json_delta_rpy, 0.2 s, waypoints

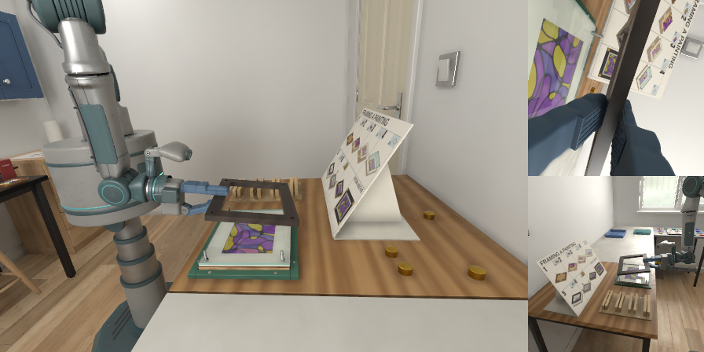R 497 -260 122, 98 11 -16, 15 5 99, 11. Base. Camera 677 -810 352, -13 94 -32, 99 11 -8

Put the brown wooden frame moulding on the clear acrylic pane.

{"arm": {"position": {"x": -8.8, "y": -13.0, "z": -20.5}, "rotation": {"roll": 1.9, "pitch": 0.4, "yaw": -6.0}, "grip": 0.00}}
